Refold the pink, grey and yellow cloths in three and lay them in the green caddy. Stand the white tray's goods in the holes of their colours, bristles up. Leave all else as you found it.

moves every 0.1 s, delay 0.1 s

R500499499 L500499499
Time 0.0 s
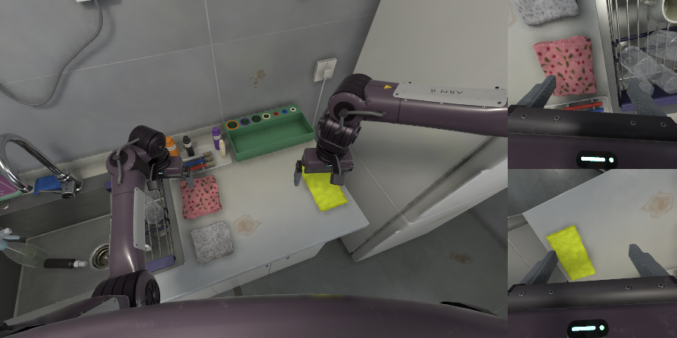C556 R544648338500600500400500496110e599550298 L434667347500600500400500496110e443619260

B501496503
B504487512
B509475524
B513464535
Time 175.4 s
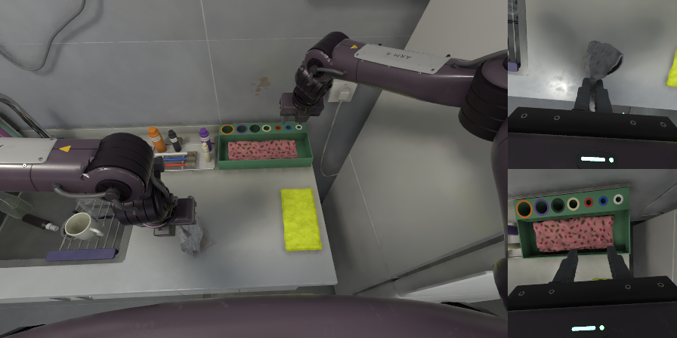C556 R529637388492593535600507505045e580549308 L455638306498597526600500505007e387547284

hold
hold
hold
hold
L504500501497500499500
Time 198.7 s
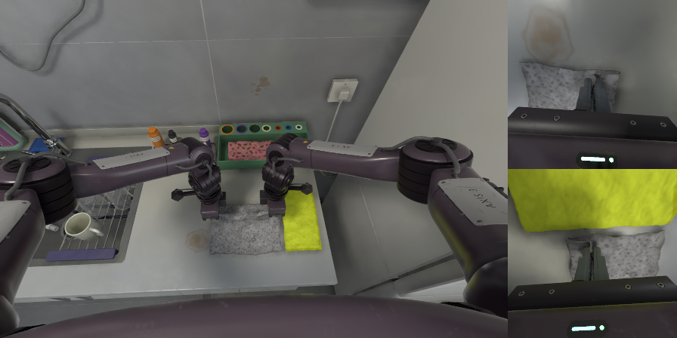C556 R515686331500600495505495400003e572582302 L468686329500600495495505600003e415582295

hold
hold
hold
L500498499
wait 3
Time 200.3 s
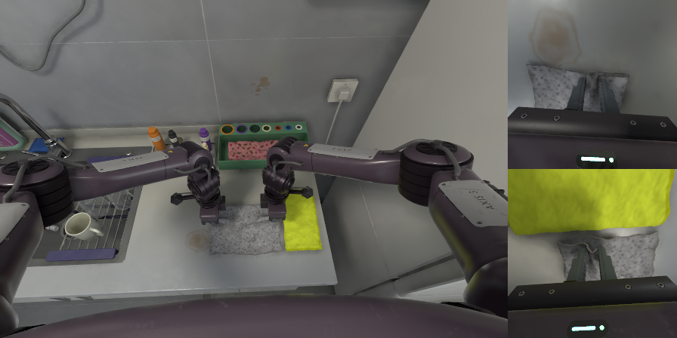C556 R515687327500600493504493400034e573583302 L468687325501600493496507600034e413582294

R501493488502500500504 L501492489502500500504
R501489486503500500500 L500489485502500500500
R501486482503500500504 L501486482502500500504
R502486477503500500500 L501486478503500500500
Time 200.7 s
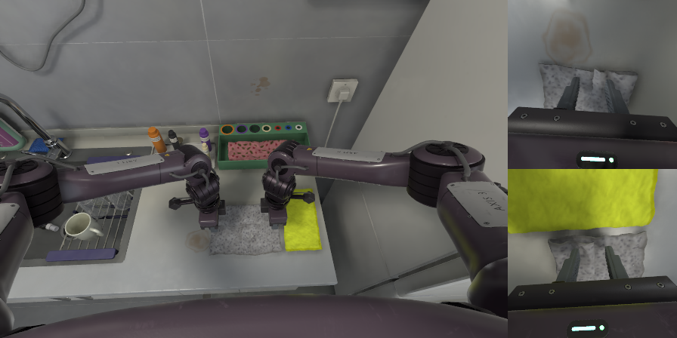C556 R515683321500600497504497400042e578582300 L468683319501600496496504600042e408581292

R502487474504500500500 L501487474504500500500
R502493471504500500500 L502493471504500501500
R502500471504499500500 L502500472504500501500
R502505477 L502504477
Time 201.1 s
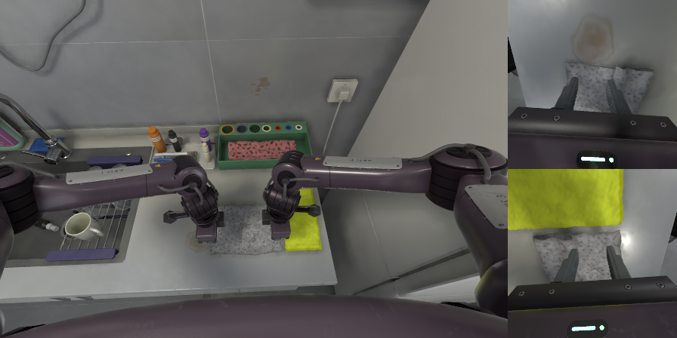C556 R516680310500600503505503400042e584582298 L468680308500600503496497600042e402581288

R501506485 L501505484
R500504492 L500504492
R500501497 L500501497
hold
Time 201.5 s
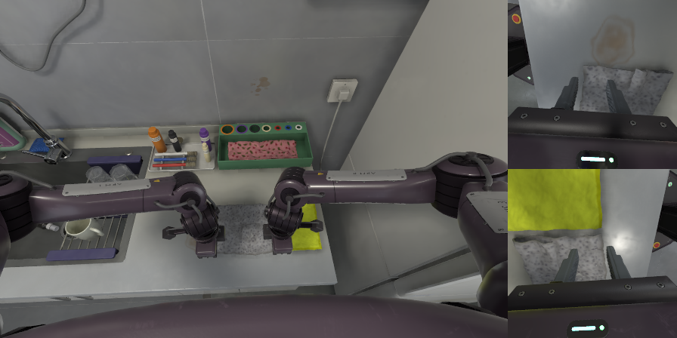C556 R516681306500600503505503400042e584584297 L469681304500600503496497600042e402583287

hold
R500508497 L501508499
R500516496500501500500e496504500 L501517499501499500500
R500517497 L501518499
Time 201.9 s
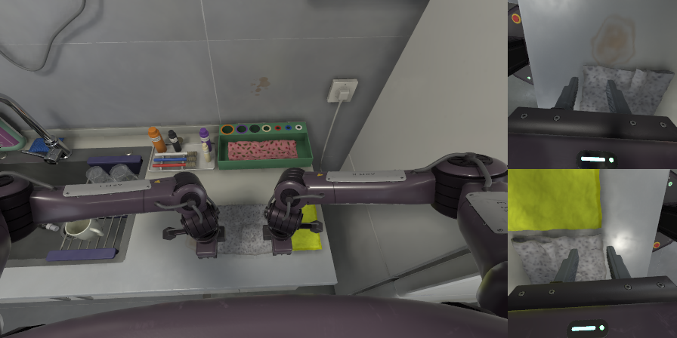C556 R516684305500600503505503400042e584585297 L469684304500600503496497600042e403584287

R499514500 L500514500
R500511499 L500510499
R501507499 L500506498
R500503499 L500503499
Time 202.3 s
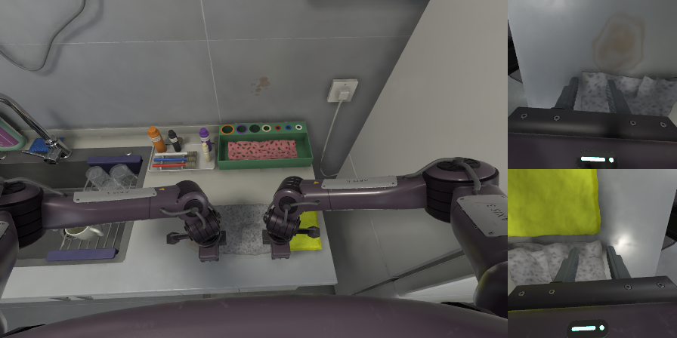C556 R516690305500600503504503400042e582587296 L469690304500600503495497600042e404586286

R500501499 L500502499
hold
hold
hold
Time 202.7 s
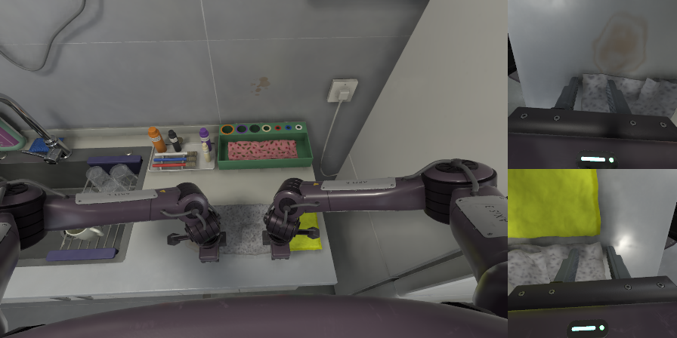C556 R516691305500600503504503400042e582587296 L469691304500600504495496600042e404587286

R500500500500499501496 L500499500500500500496e502497504
R500501501501499501500 L500500502
R500500502 L500500503
R500500503 L500499502
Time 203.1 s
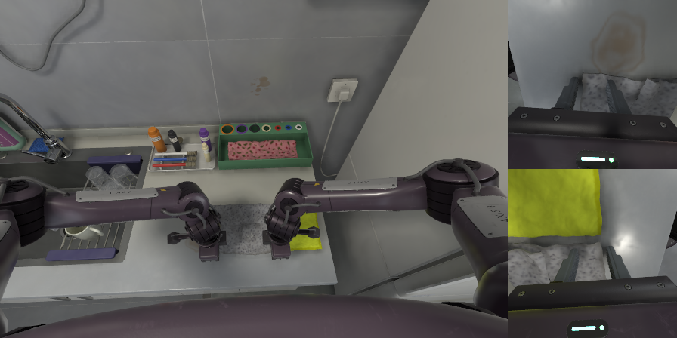C556 R516691306499600504505504400038e583587296 L469691305500600504495496600041e404586287

R500500503499500500496 L500499503499501500500
R500500503 L500500503498501500496
R500500502498500500496 L500499503498500500500
R500500502497500500500 L500499502498500500496
